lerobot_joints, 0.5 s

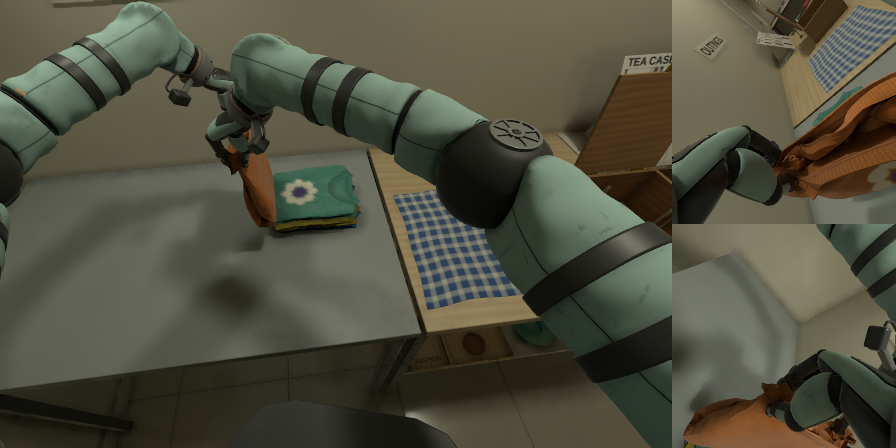R joints 103 -2 -70 41 113 -64 -10, 504 245 256, 18 -2 -98, 9 100 0, 3, tips 14 31 104, 18 48 105, 7 46 105. L joints 76 60 -56 66 118 -71 -19, 638 287 257, 15 11 -98, -60 80 -1, 0, tips 12 -36 103, 18 -48 105, 5 -49 105. Torso joints 275. Base. Head 8 46. Camera 111 11 597, 62 10 -78, 14 -99 -1
{"right_j1.pos": 103.1, "right_j2.pos": -2.0, "right_j3.pos": -69.8, "right_j4.pos": 41.2, "right_j5.pos": 113.2, "right_j6.pos": -63.5, "right_j7.pos": -9.8, "right_grip.pos": 4, "right_thumb_x.pos": 13.8, "right_thumb_y.pos": 30.9, "right_thumb_z.pos": 103.9, "right_index_x.pos": 18.2, "right_index_y.pos": 47.6, "right_index_z.pos": 105.2, "right_middle_x.pos": 7.1, "right_middle_y.pos": 46.1, "right_middle_z.pos": 104.5, "left_j1.pos": 76.2, "left_j2.pos": 60.2, "left_j3.pos": -56.4, "left_j4.pos": 66.2, "left_j5.pos": 117.7, "left_j6.pos": -70.8, "left_j7.pos": -18.5, "left_grip.pos": 0, "left_thumb_x.pos": 12.4, "left_thumb_y.pos": -35.7, "left_thumb_z.pos": 102.6, "left_index_x.pos": 18.0, "left_index_y.pos": -48.0, "left_index_z.pos": 104.9, "left_middle_x.pos": 5.4, "left_middle_y.pos": -49.0, "left_middle_z.pos": 105.1, "t1.pos": 274.8, "forward.pos": 0.0, "left.pos": 0.0, "turn_left.pos": 0.0, "pan.pos": 8.0, "tilt.pos": 46.0}

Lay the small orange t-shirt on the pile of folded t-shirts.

{"right_j1.pos": 103.3, "right_j2.pos": -0.7, "right_j3.pos": -70.5, "right_j4.pos": 44.3, "right_j5.pos": 112.4, "right_j6.pos": -63.0, "right_j7.pos": -7.6, "right_grip.pos": 0, "right_thumb_x.pos": 18.2, "right_thumb_y.pos": 66.0, "right_thumb_z.pos": 83.3, "right_index_x.pos": 15.8, "right_index_y.pos": 22.7, "right_index_z.pos": 91.5, "right_middle_x.pos": 3.9, "right_middle_y.pos": 35.0, "right_middle_z.pos": 98.3, "left_j1.pos": 76.0, "left_j2.pos": 61.6, "left_j3.pos": -56.4, "left_j4.pos": 68.7, "left_j5.pos": 117.3, "left_j6.pos": -70.4, "left_j7.pos": -17.2, "left_grip.pos": 0, "left_thumb_x.pos": 17.4, "left_thumb_y.pos": -66.7, "left_thumb_z.pos": 83.5, "left_index_x.pos": 16.1, "left_index_y.pos": -25.6, "left_index_z.pos": 93.5, "left_middle_x.pos": 3.9, "left_middle_y.pos": -36.3, "left_middle_z.pos": 98.3, "t1.pos": 274.8, "forward.pos": 27.4, "left.pos": 5.7, "turn_left.pos": 0.0, "pan.pos": 7.9, "tilt.pos": 46.0}
